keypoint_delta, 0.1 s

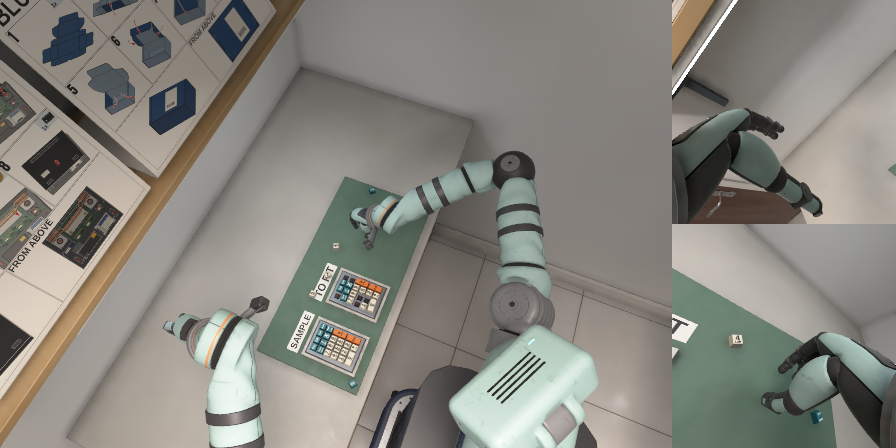R 40 1197 599, 5 100 -7, -67 9 74, 18, tips 13 18 105, 13 61 105, 6 37 62. L -244 811 204, 0 100 0, 92 0 -40, 81, tips 13 10 103, 18 -89 104, 3 -90 105. Base. Camera 2113, -2 89 46, 100 3 0

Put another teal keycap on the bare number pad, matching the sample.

R517500559486502506502499507t500500499i500500500m500500500 L499500500
